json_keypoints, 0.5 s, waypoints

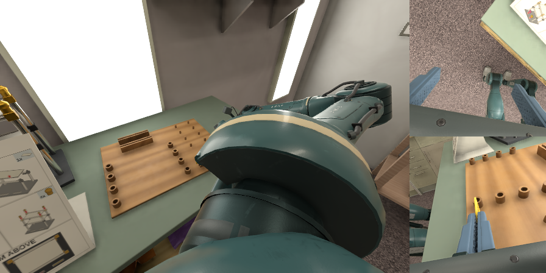R 239 -459 66, 48 77 -42, 85 -53 -1, 3. L 415 339 191, 0 0 -100, 0 -100 0, 110. Base. Head -64 38. Camera 67 -77 463, 34 -71 -62, -90 -44 0
{"right": {"points": [180.7, -551.9, 116.0, 229.1, -453.4, 66.2, 248.3, -465.5, 66.0]}, "left": {"points": [414.9, 339.2, 310.5, 414.9, 274.2, 190.5, 414.9, 404.2, 190.5]}, "base": [0.0, 0.0, 0.000], "head": [-1.117, 0.669]}

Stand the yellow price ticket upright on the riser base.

{"right": {"points": [271.5, -489.2, 127.7, 315.0, -386.7, 81.5, 336.2, -398.5, 81.6]}, "left": {"points": [415.0, 339.2, 310.4, 415.0, 274.2, 190.5, 415.0, 404.2, 190.4]}, "base": [0.1, 0.1, 0.000]}
